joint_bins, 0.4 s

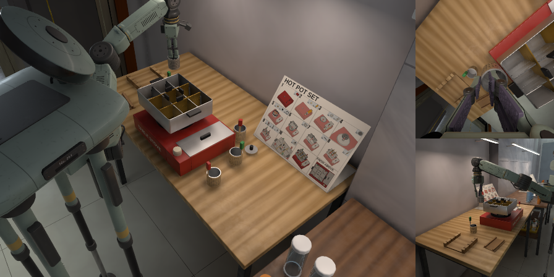R joints -47 113 79 59 74 111 42, 804 147 287, 0 0 -100, -86 -51 0, 16. Torso joints 609. Base. Camera -291 -768 1080, 61 41 -68, 56 -83 0

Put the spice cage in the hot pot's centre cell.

93 136 98 214 93 125 60 24 128 128 128 128
